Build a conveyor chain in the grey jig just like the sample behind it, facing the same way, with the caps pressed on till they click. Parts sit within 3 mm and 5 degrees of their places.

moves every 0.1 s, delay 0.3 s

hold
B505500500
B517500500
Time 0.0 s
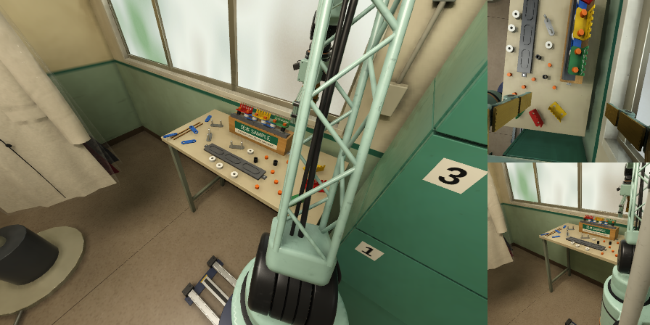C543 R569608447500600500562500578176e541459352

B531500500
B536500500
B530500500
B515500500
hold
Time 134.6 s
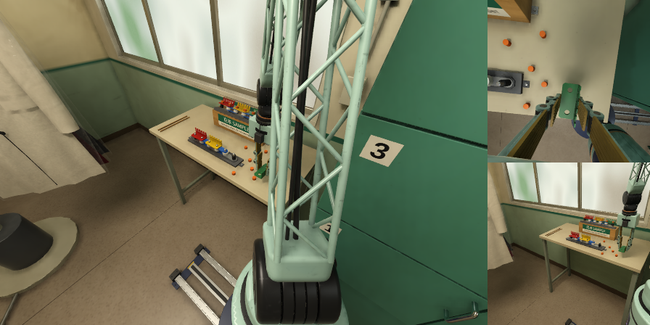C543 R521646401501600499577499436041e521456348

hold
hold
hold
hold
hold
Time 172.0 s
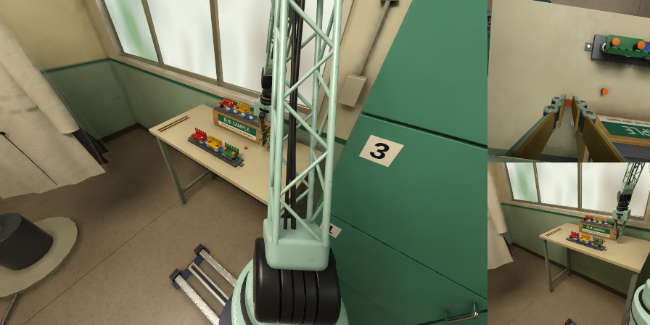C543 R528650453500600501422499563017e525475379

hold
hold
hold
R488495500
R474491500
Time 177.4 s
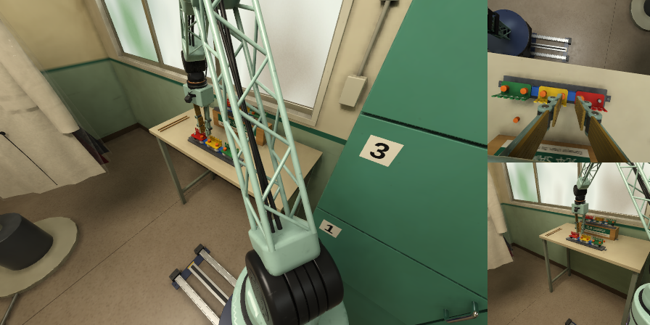C543 R450639467500600502422499563036e483480380

R556501500
R556504500
R555510501
R550520501
R540528501
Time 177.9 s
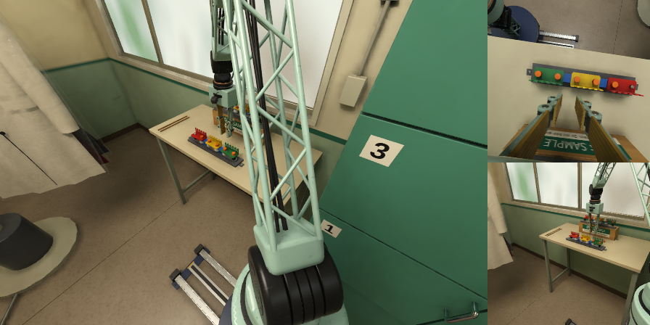C543 R479639463498600501422498563036e499475377

R526530500
R512525500
R503514500
hold
hold
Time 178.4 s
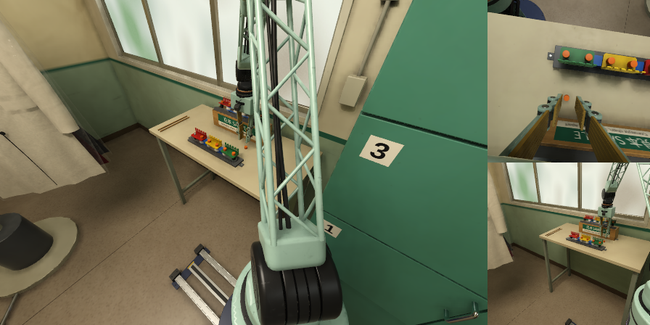C543 R502650463498600500422499563036e510478383

hold
R500511500
R499521499
R499525499
R500518499
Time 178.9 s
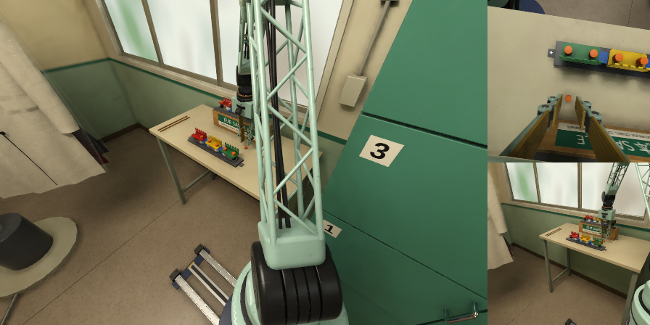C543 R503653463500600500422500563036e510480385

R500509500
hold
hold
R500499500500500500472
R500500500
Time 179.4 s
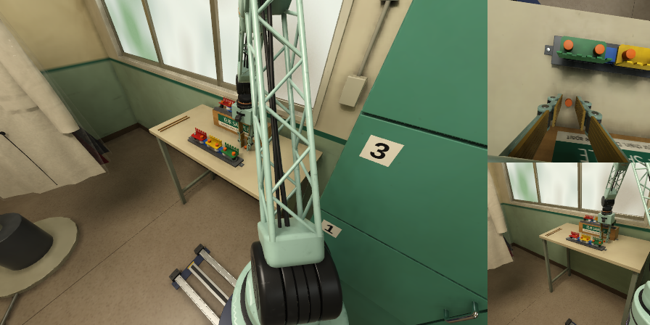C543 R503662463500600500422500563036e509484390

hold
hold
hold
hold
hold
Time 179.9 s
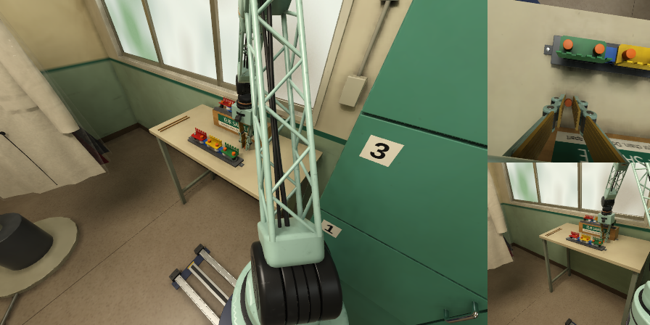C543 R503662463500600500422500563018e509484390

hold
R500487500
R498472500
R492457500
R485454501
R481463501
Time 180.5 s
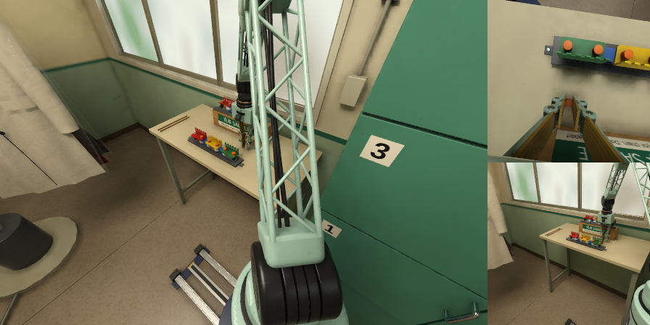C543 R503659463500600500422500563017e510484389

R481477501
R488491501
hold
hold
hold
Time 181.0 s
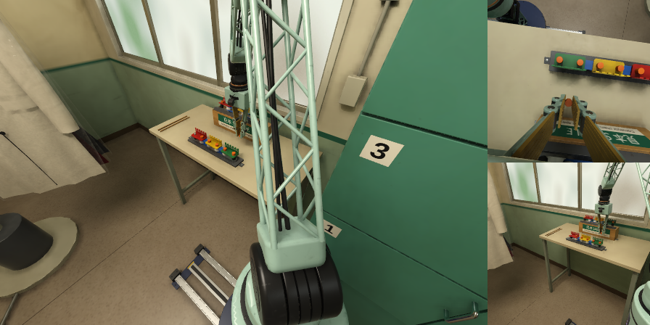C543 R495641463501600500422500563017e507475379

R487495501
R473491502
R458492503
R449497504
R443499504
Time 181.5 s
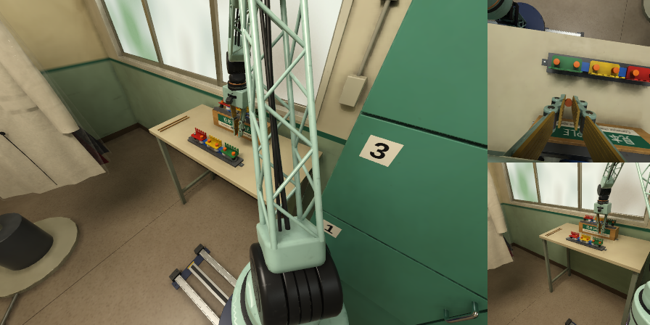C543 R491640464499600500422499563017e505475378

R442499504
R442500505
R443501505
R443501506
R443500508
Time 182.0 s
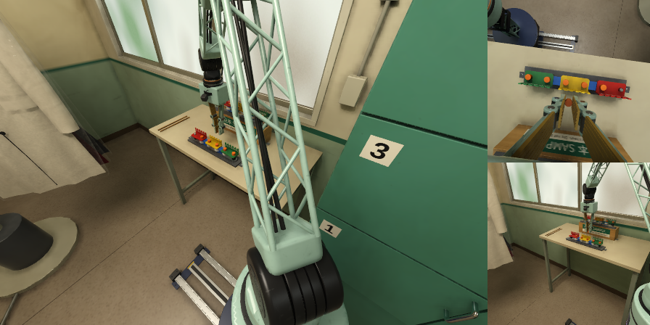C543 R464638466502600500422502563017e491478379

R443501511
R448501515
R465506526
R483513535
R496520529
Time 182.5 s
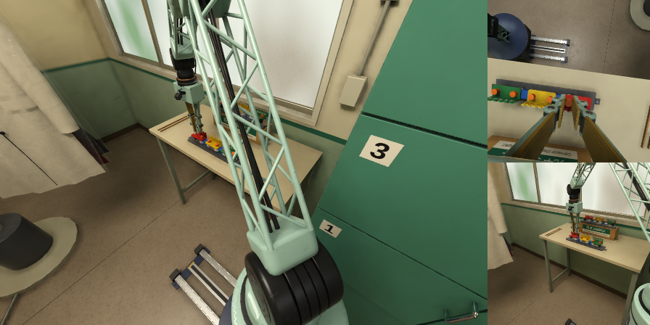C543 R434638471502600499422502563017e475485382

R501522515
R502515505
hold
hold
hold
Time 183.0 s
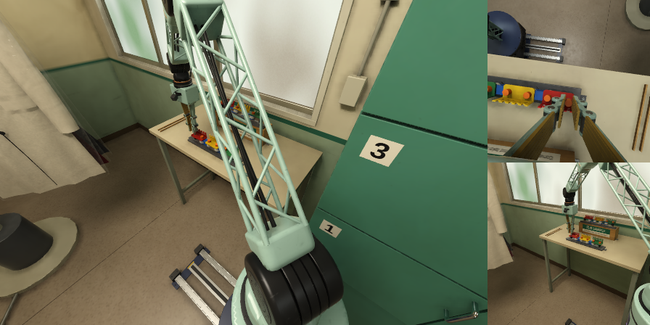C543 R427646482500600499422501563017e468498392

hold
R501503500
R501506500
R501508500
R500508500
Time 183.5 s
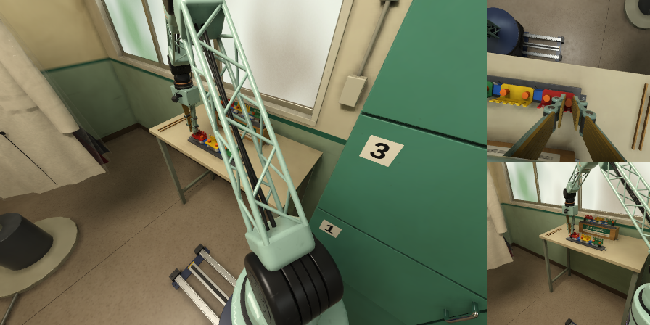C543 R428646482500600500422500563017e469497392

R500509500
R500509500
R500506500
hold
hold
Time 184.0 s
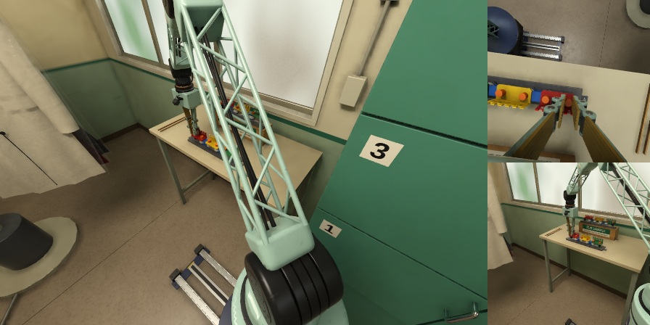C543 R428650482500600500422500563017e468499394

R500502500
R500501500500500500515
R500501500500500500511
hold
R500500500
R500497500
R500486500
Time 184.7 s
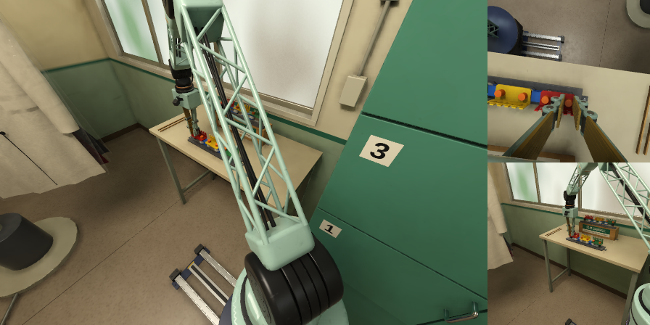C543 R428651482500600500422500563028e468499394

R500473500500500500540
R500457499500500500540
R498448498500500500540
R496445494499500500540
R494447492499500500540
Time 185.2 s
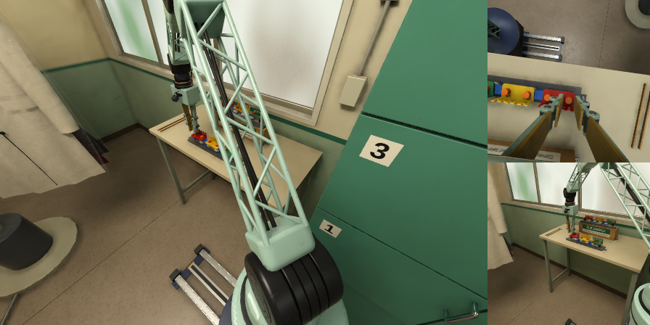C543 R428643482500600500422500563029e469497392

R494459492499500500540
R494472493499500499527
R496487496
R498496499
hold
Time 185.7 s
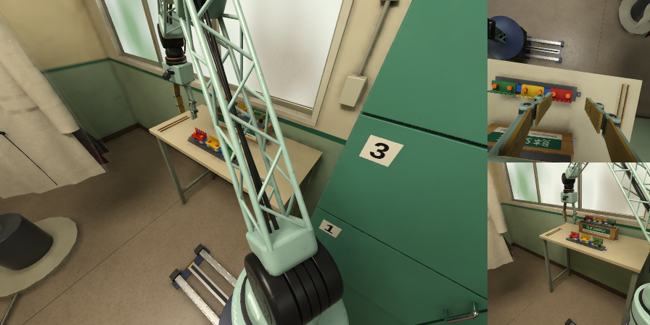C543 R425618479499600501422499563095e472486382

hold
hold
hold
hold
hold
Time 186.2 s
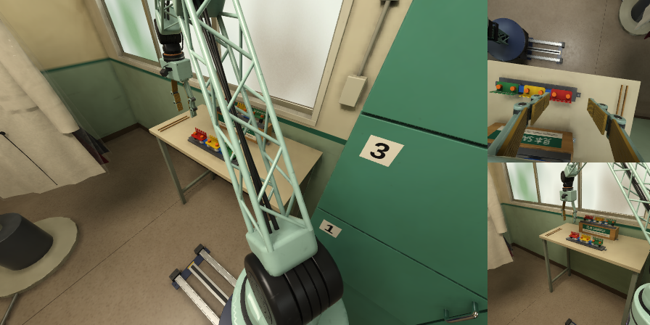C543 R425616479500600500422500563100e472485380

hold
hold
hold
hold
hold
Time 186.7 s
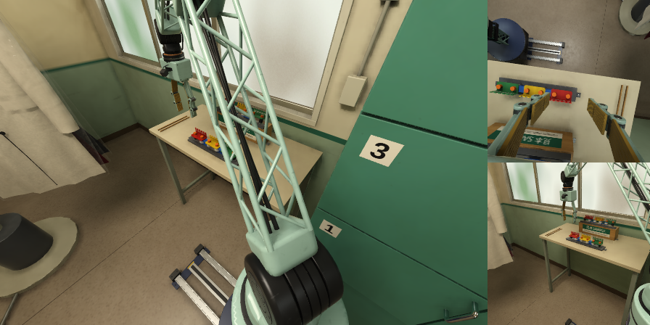C543 R425616479500600500422500563100e472485380

hold
hold
hold
hold
hold
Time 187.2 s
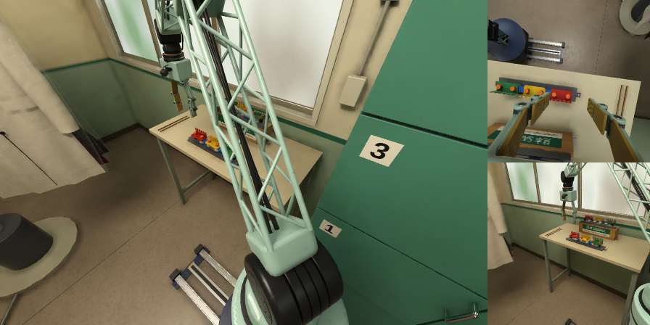C543 R425616479500600500422500563100e472485380

done
